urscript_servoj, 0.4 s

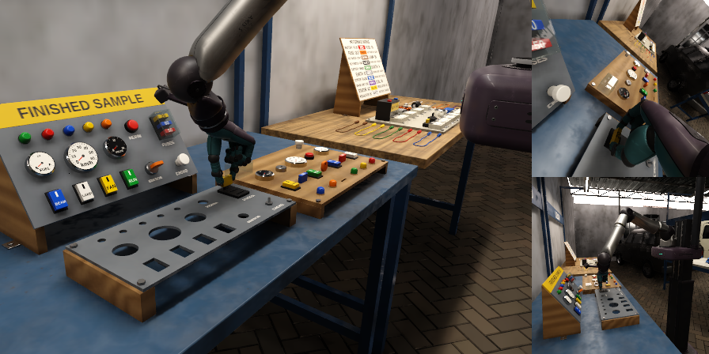R joints -5 71 22 75 116 -69 -33, 585 57 47, 0 0 -100, 0 -100 0, 13, tips 16 27 124, 16 65 125, 7 45 63, -11 43 56, -22 42 51. Torso joints 867. Base. Camera 58 682 335, 53 -78 -33, -82 -57 4
servoj([-0.0842, 1.2401, 0.3852, 1.3030, 2.0332, -1.2023, -0.5731])
rq_move(221)
set_thumb([0.016, 0.027, 0.124])
set_index([0.016, 0.065, 0.125])
set_middle([0.007, 0.045, 0.063])
set_ring([-0.011, 0.043, 0.056])
set_little([-0.022, 0.042, 0.051])
set_torso([0.867])
set_base([0.000, 0.000, 0.0000])

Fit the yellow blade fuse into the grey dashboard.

servoj([-0.0885, 1.2706, 0.3793, 1.2851, 2.0255, -1.1923, -0.5655])
rq_move(255)
set_thumb([0.018, 0.049, 0.117])
set_index([0.019, 0.043, 0.117])
set_middle([0.007, 0.045, 0.064])
set_ring([-0.011, 0.043, 0.055])
set_little([-0.022, 0.042, 0.050])
